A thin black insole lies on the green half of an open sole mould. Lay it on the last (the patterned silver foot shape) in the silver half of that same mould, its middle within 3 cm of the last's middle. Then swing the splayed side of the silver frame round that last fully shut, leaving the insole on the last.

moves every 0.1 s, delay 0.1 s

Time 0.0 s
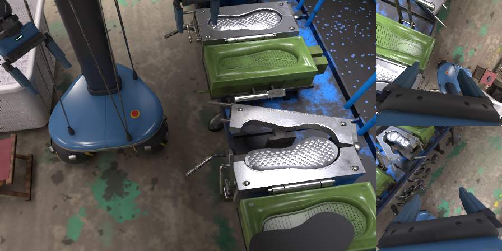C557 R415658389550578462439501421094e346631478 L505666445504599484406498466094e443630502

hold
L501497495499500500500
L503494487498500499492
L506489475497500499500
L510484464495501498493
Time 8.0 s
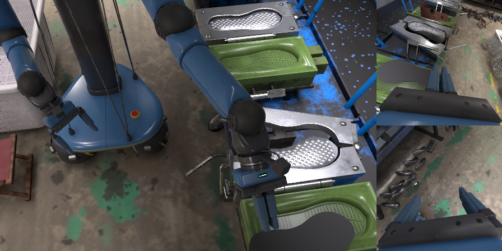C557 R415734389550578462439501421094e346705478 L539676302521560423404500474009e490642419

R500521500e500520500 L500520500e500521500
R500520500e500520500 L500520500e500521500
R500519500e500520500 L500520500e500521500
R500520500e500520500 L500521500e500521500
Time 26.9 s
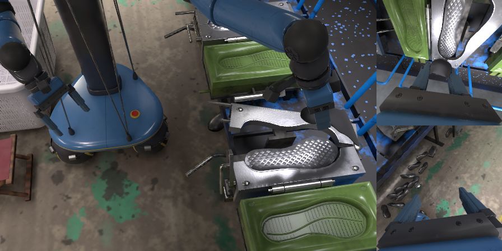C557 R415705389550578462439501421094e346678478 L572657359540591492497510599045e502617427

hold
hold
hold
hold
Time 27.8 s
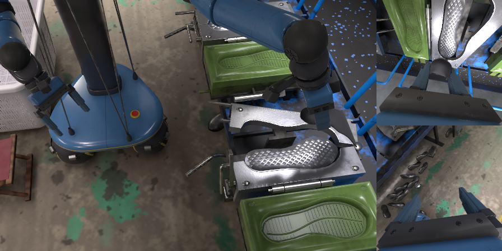C557 R415705389550578462439501421094e346678478 L572658358540591492497510599045e502618427

L484527498
L478531499500500503500
L473533500499501504500
L472535501499501505500
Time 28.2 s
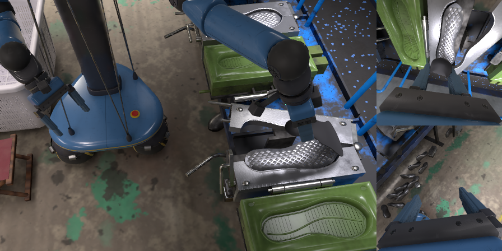C557 R415705389550578462439501421094e346678478 L565671358537593492497510599045e498625428

L474537502500500505500
L479537502500500504500
L483536503500501504500
L487532503500501504500
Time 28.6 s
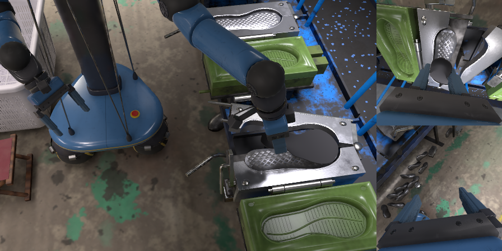C557 R415705389550578462439501421094e346678478 L554687358531595491497511599045e493636431

L491528502500500503500
L493524502
L495519502
L496515501
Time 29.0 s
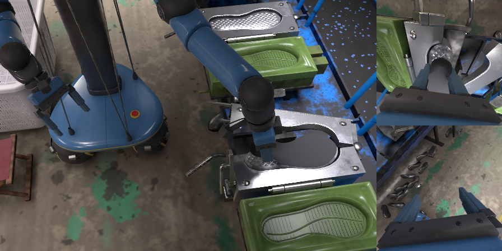C557 R415705389550578462439501421094e346678478 L549700359526596491497510599045e491638432

L497512501
L499507501
hold
hold
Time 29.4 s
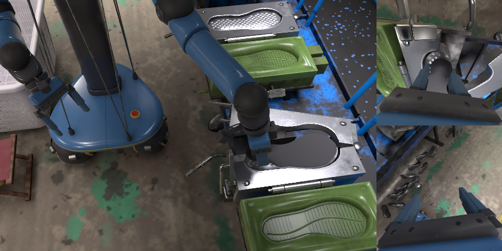C557 R415705389550578462439501421094e346678478 L548705360526596491497510599045e490639433

L500499500
L500499500500500500540
L500500500500500500540
L500500500500500500540
L500500500500500500540
L500499500500500500540
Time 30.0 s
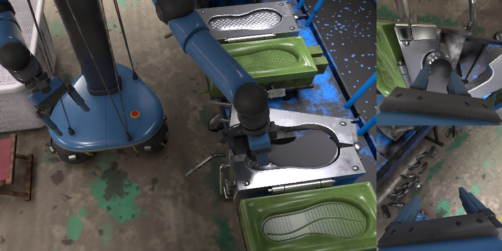C557 R415705389550578462439501421094e346678478 L548705360527596491497510599050e490639433

L500499500499500500536
hold
hold
hold
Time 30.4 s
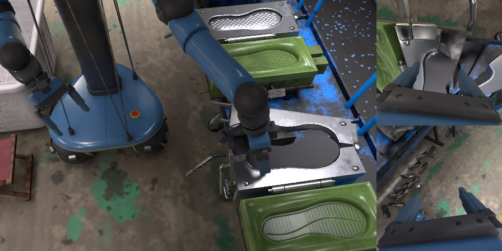C557 R415705389550578462439501421094e346678478 L548705360527596490497511599093e490640433

hold
L500491503503500500500
L499481507506500499460
L494473517507500497460
L488471528507501496460
